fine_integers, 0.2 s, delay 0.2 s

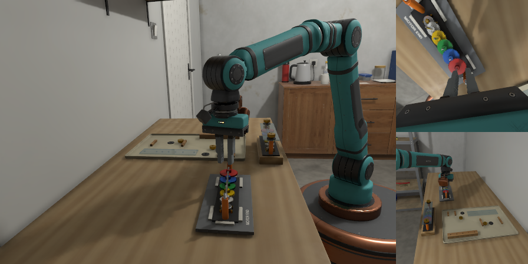R 727 388 887, 0 0 -100, 82 -57 0, 18. Camera 871 1058 1160, -10 -96 -27, -99 12 -5
72721,38771,88699,27839,14518,-27,1763

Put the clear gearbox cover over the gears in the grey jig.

77184,29435,89572,22894,21524,-65,1763
